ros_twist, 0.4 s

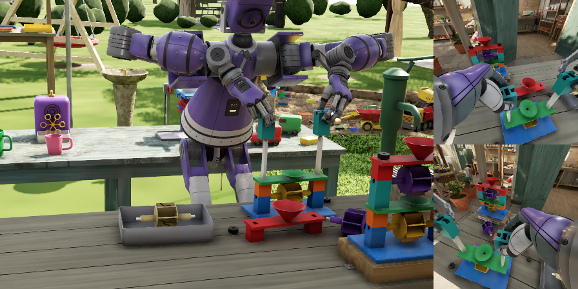R 519 -79 290, -2 50 -87, 100 4 0, 24, tips 15 27 124, 23 66 125, 7 66 125, -10 42 56. L 511 106 291, 3 -50 -87, -100 -6 0, 25, tips 15 -27 124, 23 -66 125, 6 -66 125, -10 -42 56. Base. Camera 2097 -772 665, -91 32 -25, 32 95 4

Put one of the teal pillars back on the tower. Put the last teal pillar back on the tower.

right_twist: {linear: {x: 0.000, y: 0.000, z: -0.024}, angular: {x: 0.00, y: 0.00, z: 0.00}}
right_gripper: {position: 0.010}
right_thumb: {thumb_x: 0.000, thumb_y: 0.000, thumb_z: 0.000}
right_index: {index_x: 0.000, index_y: 0.000, index_z: 0.000}
right_middle: {middle_x: 0.000, middle_y: 0.000, middle_z: 0.000}
right_ring: {ring_x: 0.000, ring_y: 0.000, ring_z: 0.000}
left_twist: {linear: {x: 0.000, y: 0.000, z: -0.025}, angular: {x: 0.00, y: 0.00, z: 0.00}}
left_gripper: {position: 0.010}
left_thumb: {thumb_x: 0.000, thumb_y: 0.000, thumb_z: 0.000}
left_index: {index_x: 0.000, index_y: 0.000, index_z: 0.000}
left_middle: {middle_x: 0.000, middle_y: 0.000, middle_z: 0.000}
left_ring: {ring_x: 0.000, ring_y: 0.000, ring_z: 0.000}
cmd_vel: {linear: {x: 0.000, y: 0.000}, angular: {z: 0.000}}
